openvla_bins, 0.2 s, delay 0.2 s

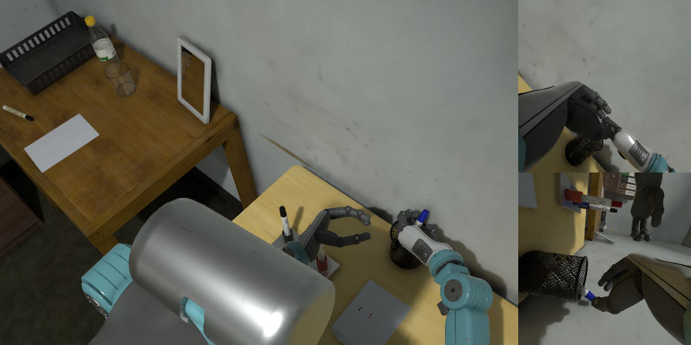R 356 114 1098, 39 -36 85, -86 -47 19, 24, tips 15 27 125, 21 66 125, 4 66 125. L 215 113 1027, 98 -1 -19, -11 79 -60, 23, tips 15 -27 124, 21 -66 125, 4 -66 125. Base. Camera 1836, -16 -61 -78

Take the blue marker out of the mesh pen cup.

128 128 128 128 128 128 64 128 128 128 128 128 128 128 128 128 128 128 128 128 128 128 62 128 128 128 128 128 128 128 128 128 128 128 128
